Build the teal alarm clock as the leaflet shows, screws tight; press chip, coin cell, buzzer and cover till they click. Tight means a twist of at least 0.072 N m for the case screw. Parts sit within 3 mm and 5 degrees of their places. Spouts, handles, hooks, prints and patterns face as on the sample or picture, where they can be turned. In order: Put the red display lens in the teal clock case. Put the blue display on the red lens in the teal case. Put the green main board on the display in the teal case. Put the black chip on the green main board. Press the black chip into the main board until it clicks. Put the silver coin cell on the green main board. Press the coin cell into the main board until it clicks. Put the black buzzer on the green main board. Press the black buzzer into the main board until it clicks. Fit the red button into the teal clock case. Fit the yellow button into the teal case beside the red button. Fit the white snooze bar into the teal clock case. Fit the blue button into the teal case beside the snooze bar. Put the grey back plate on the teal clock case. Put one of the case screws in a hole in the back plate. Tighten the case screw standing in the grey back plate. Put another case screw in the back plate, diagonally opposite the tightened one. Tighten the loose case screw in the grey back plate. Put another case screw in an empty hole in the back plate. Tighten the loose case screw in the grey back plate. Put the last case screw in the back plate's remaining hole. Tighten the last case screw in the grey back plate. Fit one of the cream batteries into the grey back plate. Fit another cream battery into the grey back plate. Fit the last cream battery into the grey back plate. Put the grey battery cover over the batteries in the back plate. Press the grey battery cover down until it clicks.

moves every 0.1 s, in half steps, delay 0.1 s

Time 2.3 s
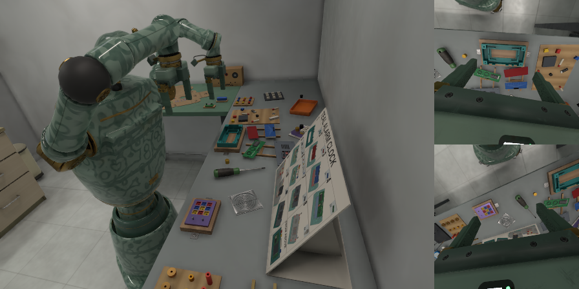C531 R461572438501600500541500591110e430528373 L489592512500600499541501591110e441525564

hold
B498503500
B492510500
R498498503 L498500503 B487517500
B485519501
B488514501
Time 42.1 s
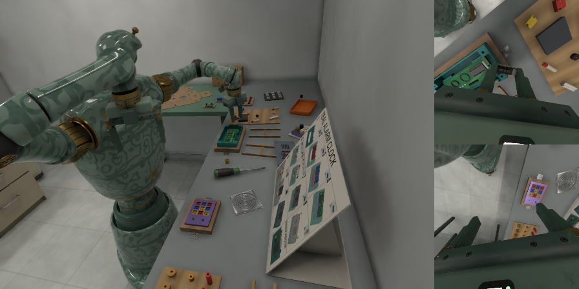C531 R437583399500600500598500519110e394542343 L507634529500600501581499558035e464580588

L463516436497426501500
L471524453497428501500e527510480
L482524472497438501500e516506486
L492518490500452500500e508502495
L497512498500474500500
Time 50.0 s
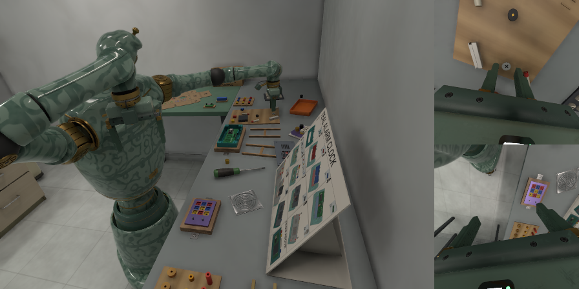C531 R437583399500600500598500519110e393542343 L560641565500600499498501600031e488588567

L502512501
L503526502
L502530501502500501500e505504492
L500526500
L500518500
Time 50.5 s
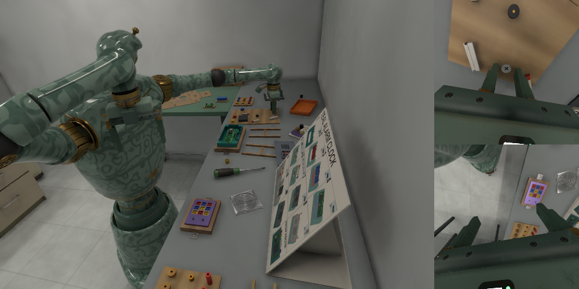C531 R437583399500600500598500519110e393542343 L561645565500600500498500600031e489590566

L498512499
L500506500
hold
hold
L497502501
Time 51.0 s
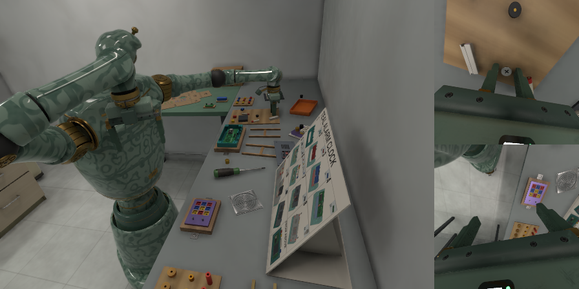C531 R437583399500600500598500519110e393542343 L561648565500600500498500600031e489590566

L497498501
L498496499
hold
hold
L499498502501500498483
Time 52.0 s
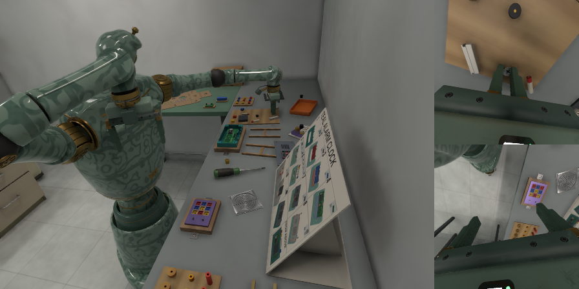C531 R437583399500600500598500519110e393542343 L561647565500600501498499600014e488590566

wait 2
L499500502
L499488502
L497472498500496500500
L487452487500492500500
L471440474498488499500
L453450455498484499500
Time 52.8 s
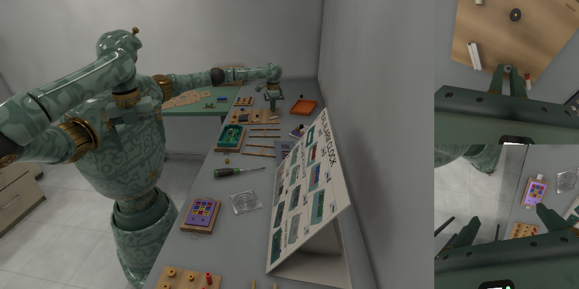C531 R437583399500600500598500519110e393542343 L560643564500600501496499600014e487588568

L436470440500484500500
L426488433500484500500
L423496431499484502500
L422498428497484501500
L422500428497484501500
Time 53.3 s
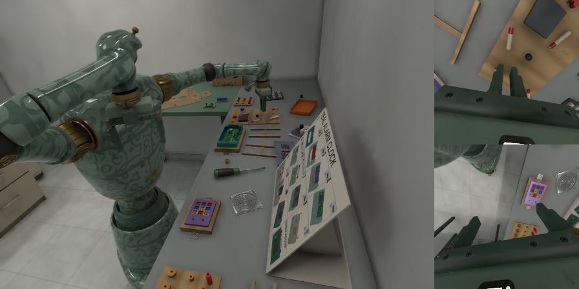C531 R437583399500600500598500519110e393542343 L543634548501600501481499598014e478584579

L421500430497484501500
L423500431499484502500
L422500428499484502500
L422500428497484501500
L424500430496484502500
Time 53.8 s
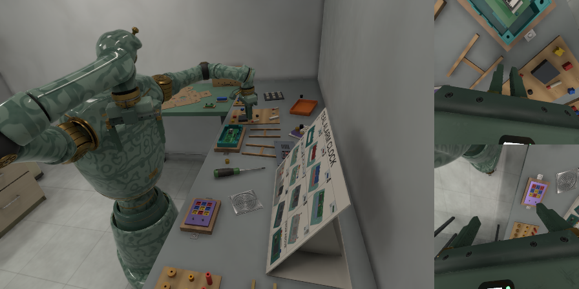C531 R437583399500600500598500519110e393542343 L522634529501600501466499594014e474583582

L422500428498484503500
L426504431499484502500
L428508434499484502500e527502477
L441516448497486501500
L459522464497486501500
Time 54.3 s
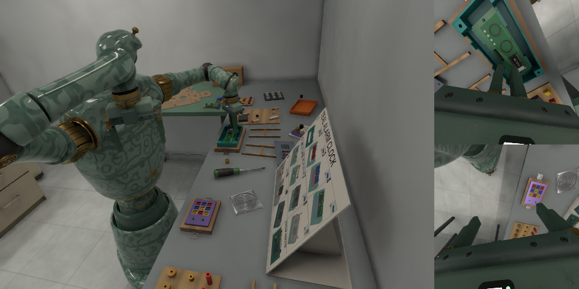C531 R437583399500600500598500519110e393542343 L502635511500600501452499588014e478584578

L477522480499488502500
L491518492500490500500
L498512499
hold
hold
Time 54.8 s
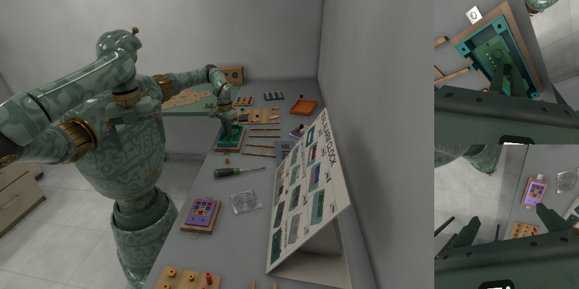C531 R437583399500600500598500519110e393542343 L496640505500600501443500582014e481586576

hold
L502484501
L509468508
L531468530
L553474551500502500517
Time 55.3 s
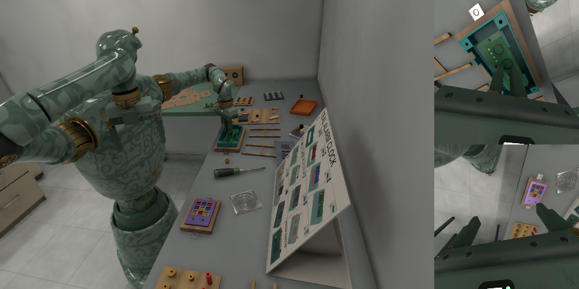C531 R437583399500600500598500519110e393542343 L497637506500600500444500583014e481584576

L568484565
L577492573502502501500
L579498573502502501500
L580500575
L578502574501502498500
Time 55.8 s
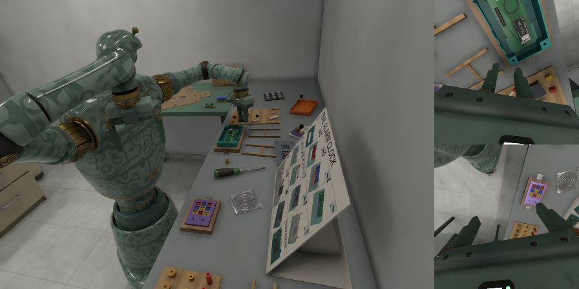C531 R437583399500600500598500519110e393542343 L516633523499600500445500583031e474582582

L580500575501502498500
L580500575503502499500
L579500573
L578500572501502498500
L579502573501502498500
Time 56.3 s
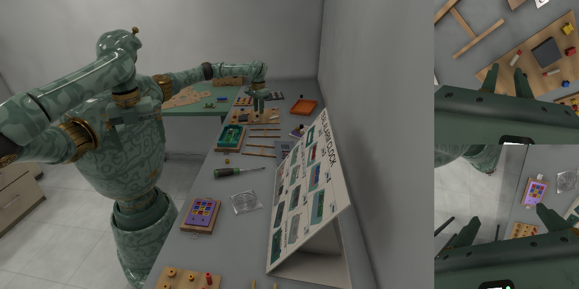C531 R437583399500600500598500519110e393542343 L538633544499600500446500584031e476583580

L579506573
L575510568503502499500
L558520554
L538528537501502498500
L522528521
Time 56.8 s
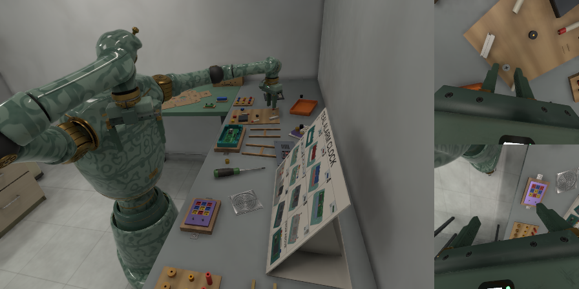C531 R437583399500600500598500519110e393542343 L559637563499600499448500585031e487586569

L509522508503502499500e507502490
L504512500
hold
hold
hold
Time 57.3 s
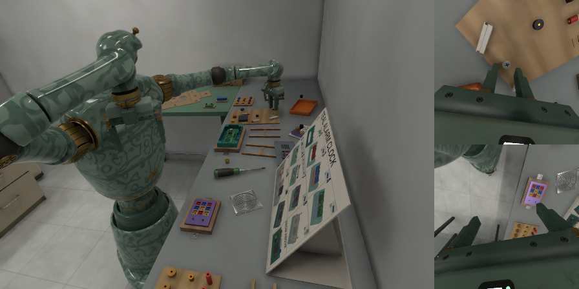C531 R437583399500600500598500519110e393542343 L561641565499600500449500586031e489587566

hold
L497514501499500497500
L497526501
L497528501
L499524502
L499518502
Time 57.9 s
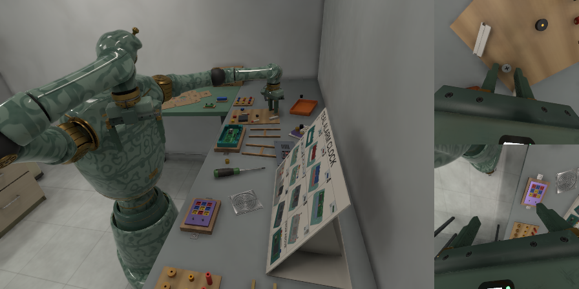C531 R437583399500600500598500519110e393542343 L561645565500600500448500586031e489589567

L498512499
L498506499
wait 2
L498500499
L498498499
hold
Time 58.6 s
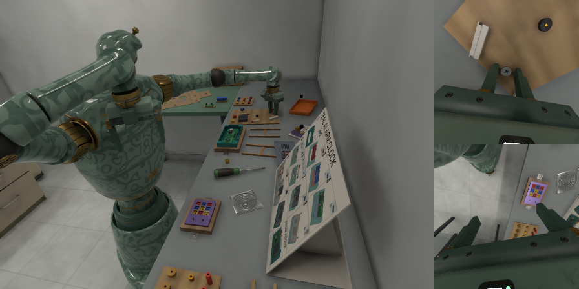C531 R437583399500600500598500519110e393542343 L561648565500600500448501586031e488590567

L500498500
hold
hold
hold
L498496499500502500483
hold
